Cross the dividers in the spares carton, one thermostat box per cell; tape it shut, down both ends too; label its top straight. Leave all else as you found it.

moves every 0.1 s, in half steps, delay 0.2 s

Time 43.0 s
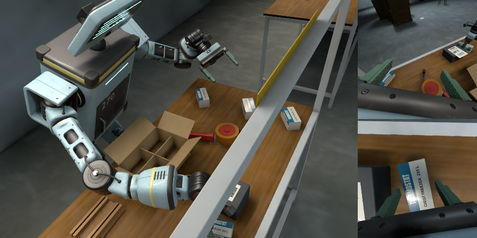C540 R506731375517598495469500405078e421673389 L531661508554541427416535458110e483692602

R500500500500500500473
R502502499
hold
hold
hold
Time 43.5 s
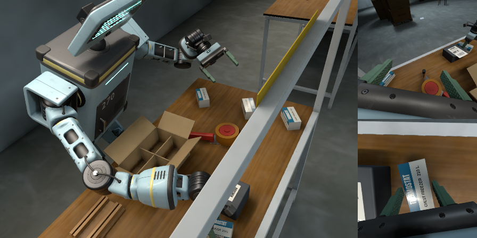C540 R506731375517598495469500405056e421673390 L531661508554541427416535458110e483692602

hold
R501500502500500500496
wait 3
R497468500
R497432500
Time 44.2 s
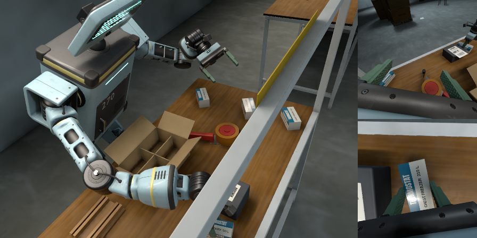C540 R506731375517598495469500405055e421673390 L531661508554541427416535458110e483692602

R500402500
R498386501
R490380510500494500500
R477386523500484500500
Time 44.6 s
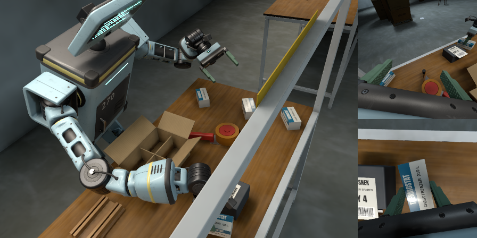C540 R506715375517598495469500405055e421665387 L531661508554541427416535458110e483692602

R456410547500470503500
R434438571500456503500
R421470587500446500500
R416492591503442500500
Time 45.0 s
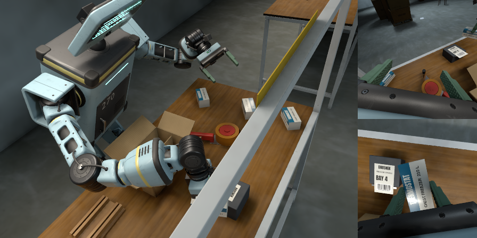C540 R499692383517598497486499401055e414659381 L531661508554541427416535458110e483692602

R413502593501440502500
R414504595501440502500
R412504596501440502500
R412504596501442502500
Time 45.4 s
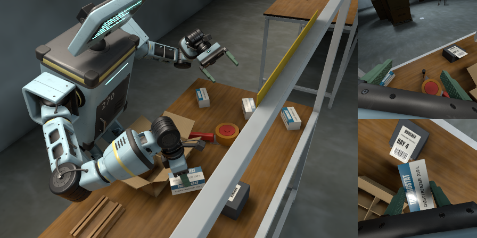C540 R480690402517598504529499404055e401661375 L531661508554541427416535458110e483692602

R412504596501442502500
R414506592501442502500
R426524580502448503500
R439544565502458503500
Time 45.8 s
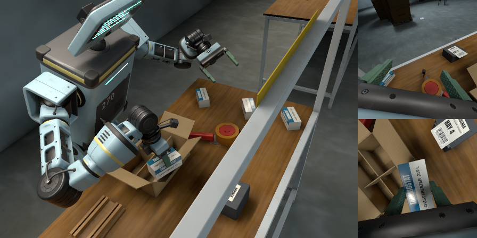C540 R464690420514598510563499423055e396662374 L531661508554541427416535458110e483692602

R467556539501476502500
R490554513
R498534501
hold
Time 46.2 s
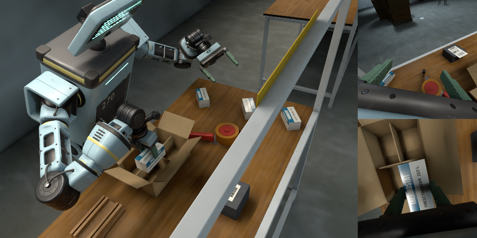C540 R451700434509599514584500446055e393668374 L531661508554541427416535458110e483692602

hold
hold
R502520503
R501542504
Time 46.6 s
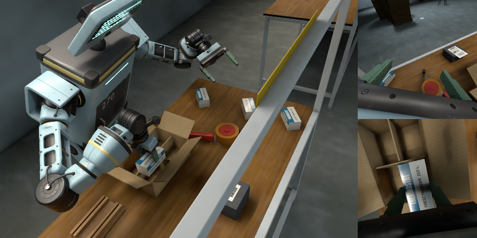C540 R450703434509599514584500445055e392669374 L531661508554541427416535458110e483692602

R500554503
R501556502502500499500e486514501
R500550500
R500540500
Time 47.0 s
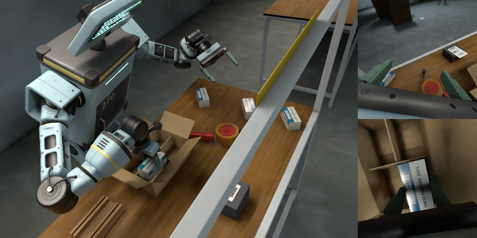C540 R451714434509598515584500446055e390673375 L531661508554541427416535458110e483692602

R500532500
R500524500
R497518502
R495516504
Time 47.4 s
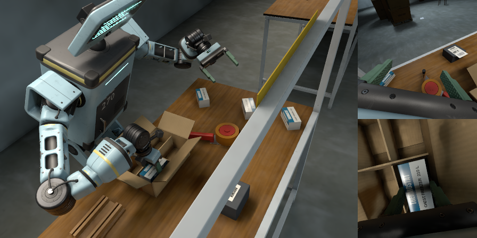C540 R451721434510598515584500446055e388675375 L531661508554541427416535458110e483692602

R495522504
R497526502
R500516500
hold
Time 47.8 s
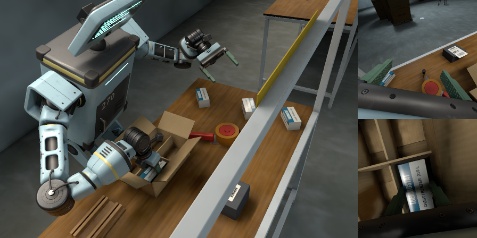C540 R450726435510598515584500445055e387677376 L531661508554541427416535458110e483692602

R500500500
hold
R500500500500500500510
R500500500500500500503
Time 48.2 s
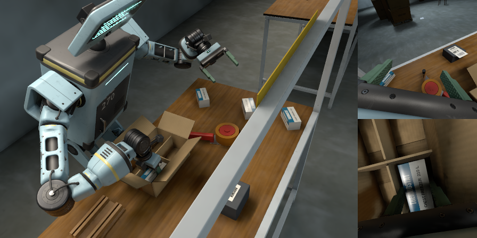C540 R450727435510598515584500446055e387677376 L531661508554541427416535458110e483692602

hold
hold
hold
hold
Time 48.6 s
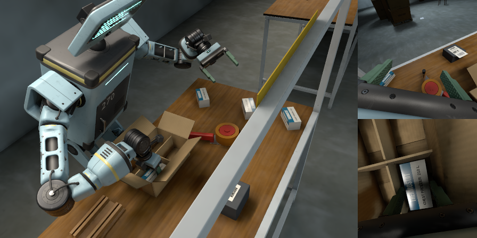C540 R450727435510598515584500446058e387677376 L531661508554541427416535458110e483692602

R500470500 L519524515509504505468
R500438500 L541550534521508511500
R500410500 L558568549531510517500
R499394496500502500500 L570582557537512522500
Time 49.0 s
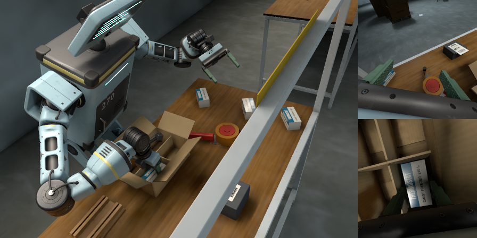C540 R450720435510598515584500446058e388675375 L535667512550549429414535463090e483690605

R500392477500514497500 L575588564540514522500
R501402456502528493500 L573588565540514522500
R500426434506542488500 L572584563540514522500
R499452417509552485500 L567580560539514521500
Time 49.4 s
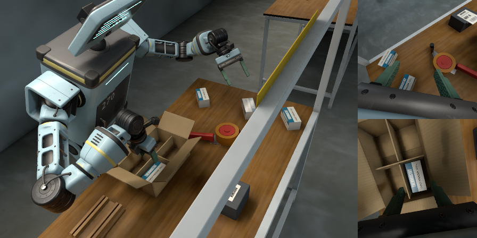C540 R450697430514598514577498437058e388665372 L551686526533575443406527482078e487682606

R502466408509556483500 L554564550531510517500
R502472405507558482500 L538544536521506511500
R499474404507558482500 L520522520512502506500
R499474407509558483500 L506508505506500501500
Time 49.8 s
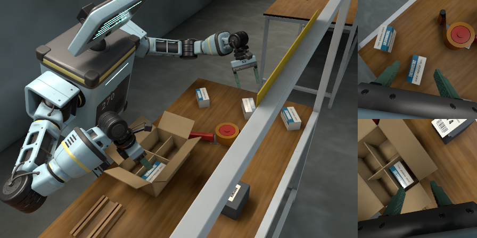C540 R450689413530595512549495413058e373659370 L562699536518589458402517494078e492678600

R500474406509558483500
R500476409508554484500
R499480427505544486500
R498486448503532490500
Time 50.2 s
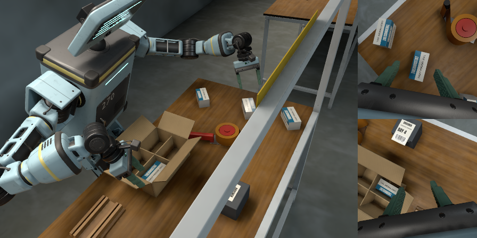C540 R450682390546589499501499400058e352649371 L564701537517591461401516495078e493677598

R499492473501516494500
hold
hold
hold
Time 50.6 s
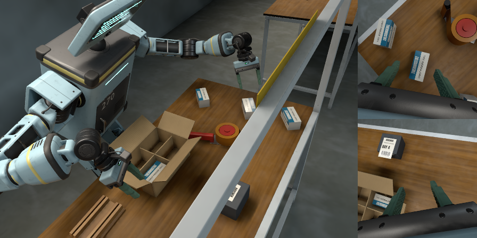C540 R450680382550586493487500401058e348646372 L564701537517591461401516495078e493677598

hold
R500500500 L500528500508502507500
L500558500518502514500
L500584497525502519500
L500596497529502521500
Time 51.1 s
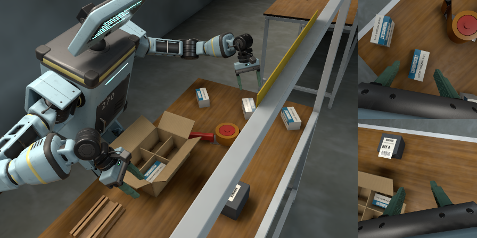C540 R450680383550586493487500401058e348646372 L564707537512594467401512497078e494677595

L499586498521502514500
L497568500513500507500
L498550501
L500538500
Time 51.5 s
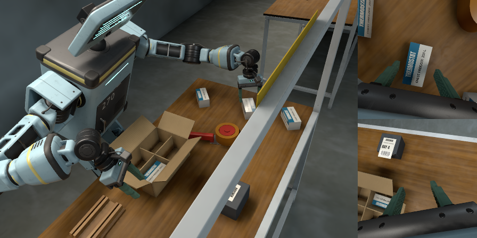C540 R450680382550586493487500401058e348646372 L564726537500598482400500499078e497679585

L501522502
hold
hold
hold
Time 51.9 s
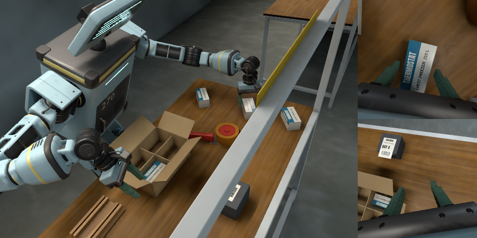C540 R450680383550586493487500401058e348646372 L564731537500599483400500499078e496680584

L500500500500500500473
hold
hold
hold
hold
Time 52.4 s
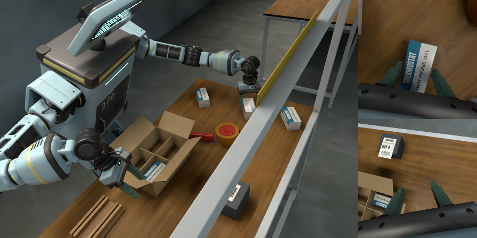C540 R450680383550586493487500401058e348646372 L564731537500598483400500499055e496680584

hold
L500500500500500500496
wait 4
L500468500e502494499
L500434500
L500402500
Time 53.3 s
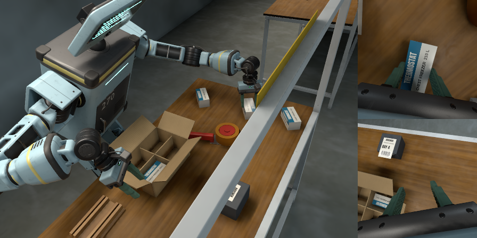C540 R450680383550586493487500401058e348646372 L564728537500599483400500499055e496680584

L496386498
L490378490500502500500
L474386480498506501500
L449408461500510500500e510456513
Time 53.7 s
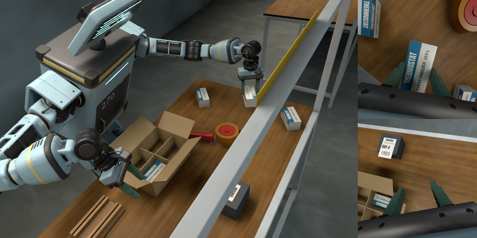C540 R450680383550586493487500401058e348646372 L563704536501598483400501499055e499671585

L427434442500514500500e507452522
L412468432501516502500e505462519
L402490426500516503500e503474510
L400502423500516503500e502490496
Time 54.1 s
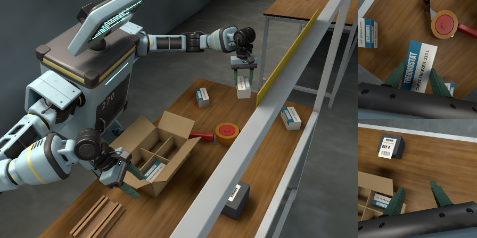C540 R450680383550586493487500401058e348646372 L548689524500599483400501509055e501662588

L400502423498518501500
L399504422498518501500
L402502422498518501500e507502459
L402500422500518500500e508488455
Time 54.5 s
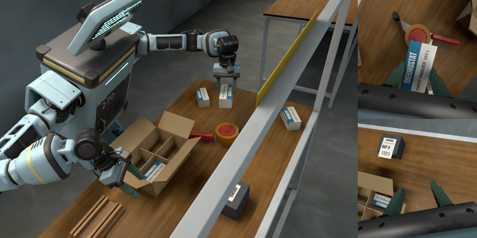C540 R450680383550586493487500401058e348646372 L526690507497599483402500522055e502661584

L401500425500516500500
L401502425498516501500
L403500424498518501500
L403500424500518500500
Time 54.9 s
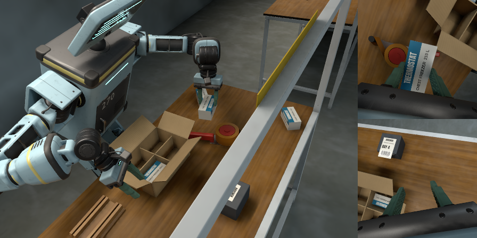C540 R450680383550586493487500401058e348646372 L504690490494598484406500534055e503661572

L401500425500518500500
L401500425500518500500
L405504427500516500500
L417522435498514501500
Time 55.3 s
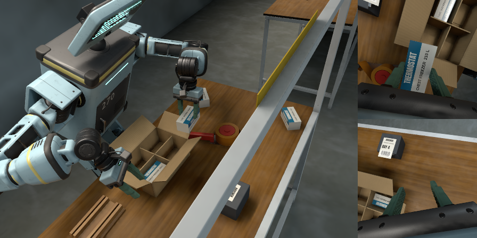C540 R450680383550586493487500401058e348646372 L483690473492599485412500547055e502661553

L432542449498512501500
L464554473
L489552493
L501532502
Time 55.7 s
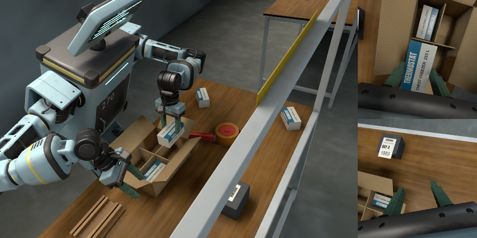C540 R450680382550586493487500401058e348646372 L469697462491599486416500554055e498663541

L501510502
hold
hold
L498520501
